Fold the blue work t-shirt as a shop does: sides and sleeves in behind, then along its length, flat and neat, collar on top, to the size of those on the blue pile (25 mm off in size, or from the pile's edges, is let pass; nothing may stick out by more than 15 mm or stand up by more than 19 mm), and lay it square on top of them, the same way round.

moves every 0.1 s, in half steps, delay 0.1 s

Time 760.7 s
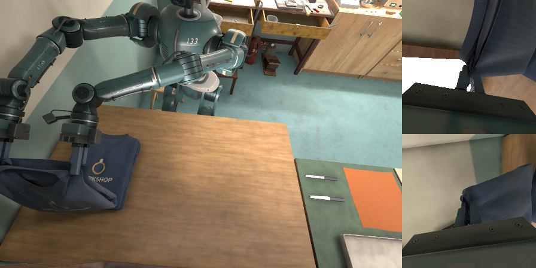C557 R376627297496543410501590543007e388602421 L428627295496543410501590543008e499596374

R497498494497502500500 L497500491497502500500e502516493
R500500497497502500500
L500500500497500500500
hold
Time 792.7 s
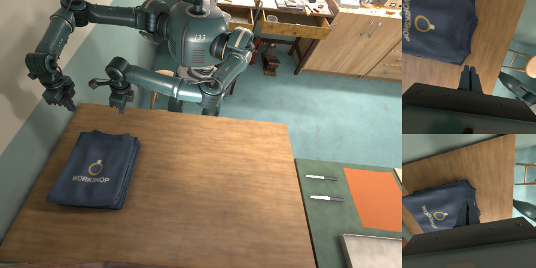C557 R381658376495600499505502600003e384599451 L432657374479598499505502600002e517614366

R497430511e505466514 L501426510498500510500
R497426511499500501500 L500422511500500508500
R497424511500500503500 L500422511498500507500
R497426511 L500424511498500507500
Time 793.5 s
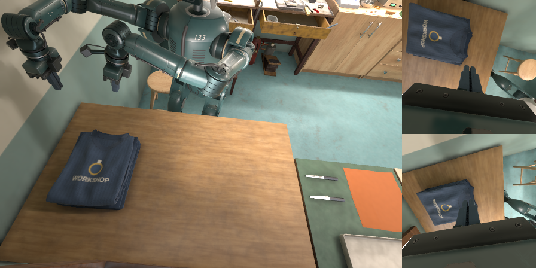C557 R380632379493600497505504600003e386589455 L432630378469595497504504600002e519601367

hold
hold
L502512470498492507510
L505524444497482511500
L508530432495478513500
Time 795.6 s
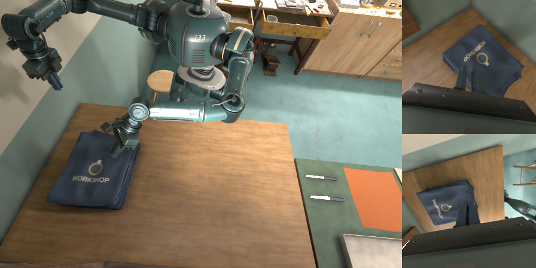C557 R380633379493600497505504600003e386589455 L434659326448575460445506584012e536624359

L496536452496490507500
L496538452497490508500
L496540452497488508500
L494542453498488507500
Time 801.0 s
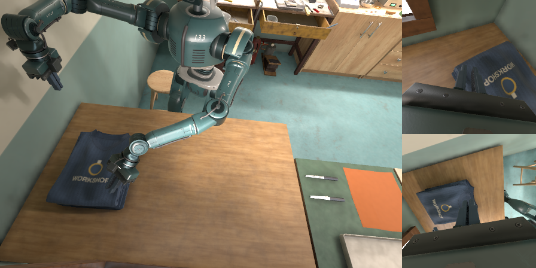C557 R380633379493600497505504600003e386589455 L433678300448565445427500568012e528635363

L531464551501502499500
L534462553501502499500
L535462558501502499500
L536464559501502499500e551480490
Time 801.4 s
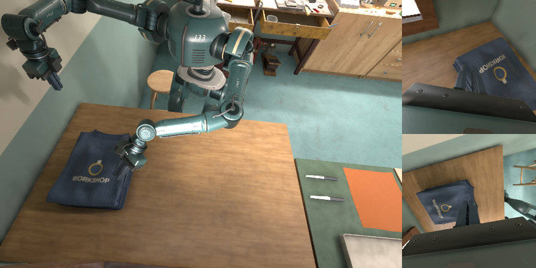C557 R380633379493600497505504600003e386589455 L438672309448566446428500569012e540633359

L539466562503502497500e547476492
L539466562503502497500
L538466561
L534468556501502499500
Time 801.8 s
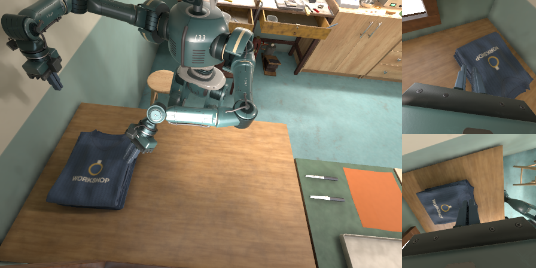C557 R380633379493600497505504600003e386589455 L448663324448567447429500570012e551628357

L532472552503504497500
L531476551
L527478546
L523478539501502499500
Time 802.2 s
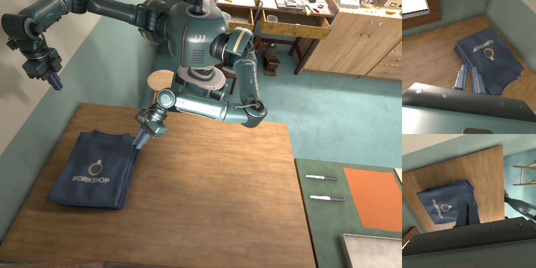C557 R380633379493600497505504600003e386589455 L455656336448569449430500571012e558626357

L519482532
L516486526
L515488525e511486500
L513488523501500499500
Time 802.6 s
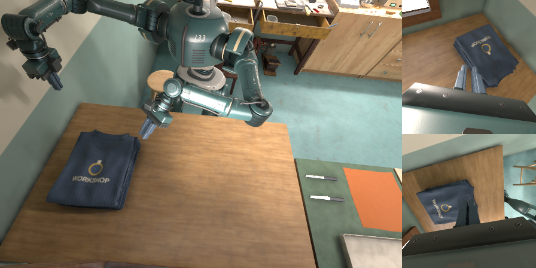C557 R380633379493600497505504600003e386589455 L459652343448569450431500572012e561624357

L512490522
L509494519501502499500
L507496510
hold
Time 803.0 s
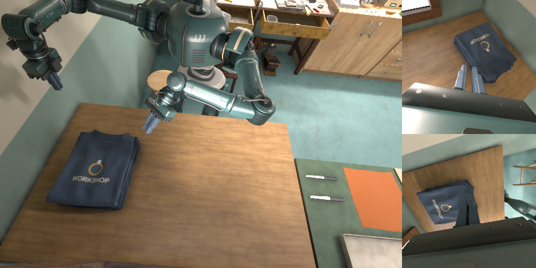C557 R380633379493600497506504600003e386589455 L462650348448570450431500572012e563622357

hold
hold
R508498509500500500540 L501496504500500500540
R518496516500500500540 L505492509500500500540
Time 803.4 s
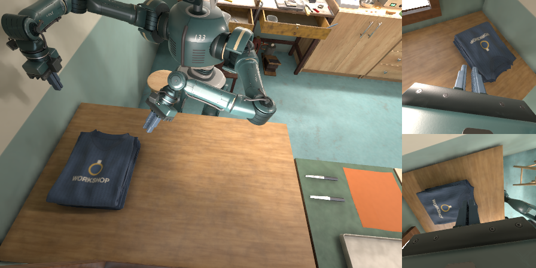C557 R381633379493600497506504600003e386589455 L463650348448570451431500572012e563622357

R522496521500500500540 L508490512500500500540
R522496521500500500540 L508492512500500500540
R521496519500500500540 L508492512500500500540
R521498519500500500540 L508492512500500500540
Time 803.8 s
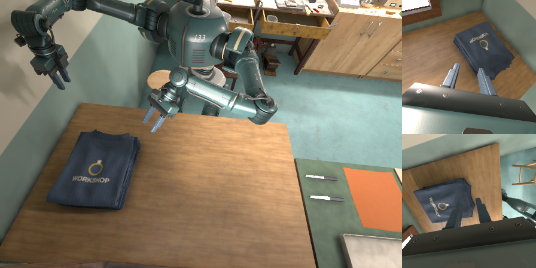C557 R385632383493600497506504600031e385588459 L464648351448570451431500573043e564621357

R519498520500500500540 L507492510500500500540
R519496520501500499540 L507492510500500500540
R521496519501500499540 L508492512500500500540
R521498519500500500540 L508492512
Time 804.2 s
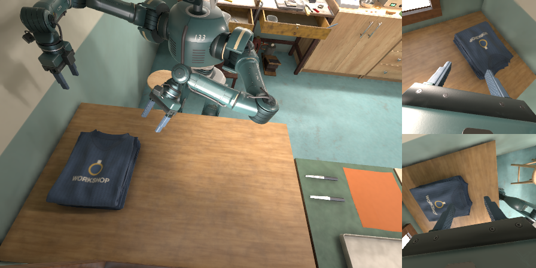C557 R390631388493600497506503600072e384588463 L466646353448570451431500573083e564620357

R521498519500500500534 L505492511
R521496519 L505492511
R521496519 L508492512
R521498519 L508492512
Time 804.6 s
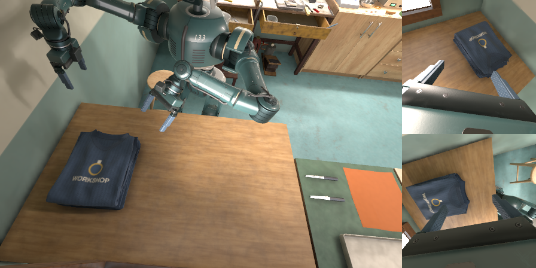C557 R394630392493600497506504600108e383587466 L467644356448570451431500573110e565619358

R521498519 L508490512
R518496519e501492516 L507492510
R511498512 L503496506
R504500504 L501498501
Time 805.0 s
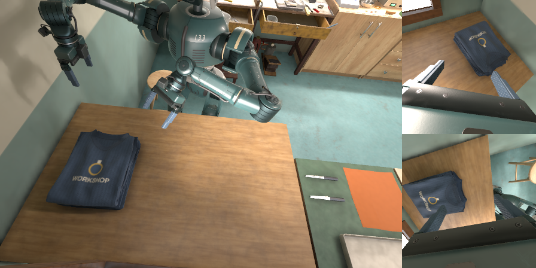C557 R398630396493600497506503600110e383587469 L469642358448570451431500573110e566618358

hold
hold
hold
hold
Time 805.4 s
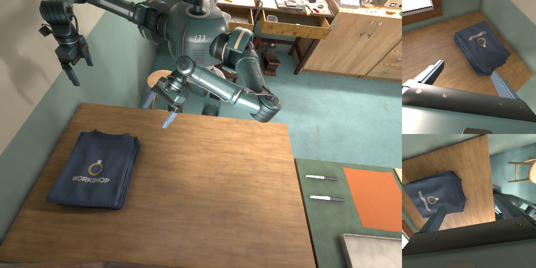C557 R399630396493600497506503600110e383586470 L469642358448570451431500573110e566618358

hold
hold
hold
hold
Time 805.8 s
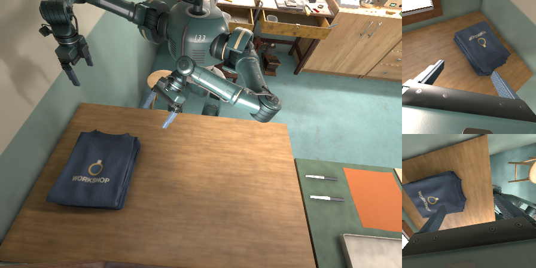C557 R399630396493600497506503600110e383586470 L469642358448570451431500572110e566618358

done
